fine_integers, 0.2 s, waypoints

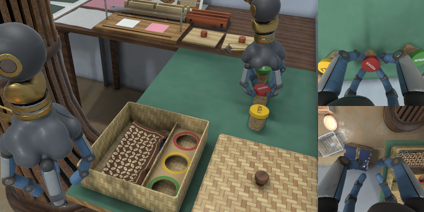R 423 -522 168, 0 0 -100, 75 66 0, 50, tips 0 -35 179, 35 0 179, 0 35 179, -35 0 179. L 791 112 72, 16 6 -99, -66 75 -6, 53, tips 0 36 178, 36 0 178, 0 -36 178, -37 0 178. Base. Camera 739 -828 648, -26 76 -60, 95 32 0
42324,-52180,16781,-12867,-28660,-82,4995,0,-3484,17882,3496,31,17907,-23,3471,17879,-3464,-22,17871,79109,11163,7208,-10606,27725,-14,5283,0,3594,17813,3636,-10,17793,12,-3649,17750,-3659,15,17754,0,0,0

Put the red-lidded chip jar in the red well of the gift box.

42309,-52174,16782,-12870,-28667,-88,4983,0,-3438,17899,3508,31,17903,-23,3484,17875,-3477,-23,17867,79104,11130,9908,-10606,27723,-16,3783,0,2752,17507,2370,-26,17319,-10,-2414,17300,-2417,16,17300,3,-2,1
